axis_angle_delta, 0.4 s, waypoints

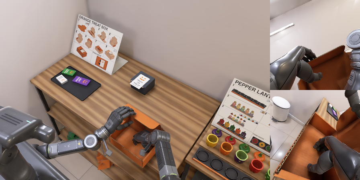R 492 -21 818, 1 0 -100, 11 99 0, 55, tips 15 12 124, 21 83 126, 4 82 126, -13 82 122, -27 85 109. L 505 48 1011, 90 -30 -32, -33 2 -94, 43, tips 15 -15 125, 21 -74 125, 5 -73 125, -13 -73 121, -28 -80 109. Base. Camera -27 -389 1958, 53 42 -74, 61 -79 -1

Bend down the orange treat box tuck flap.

right position: -0.4 -0.7 -1.5; rotation: -0.94 0.34 0.02 2.6; gripper: 5.2; thumb: 0.0 0.0 0.0; index: 0.0 -0.4 0.0; middle: 0.0 -0.3 0.1; little: 0.0 -0.1 0.0
left position: 0.2 0.0 0.2; rotation: -0.68 0.65 -0.34 0.4; gripper: 4.5; thumb: 0.0 0.0 0.0; index: 0.0 -0.4 0.0; middle: -0.1 0.0 0.0; ring: 0.0 -0.4 0.0; little: 0.1 0.0 0.0
base: 0.0 0.0 0.0
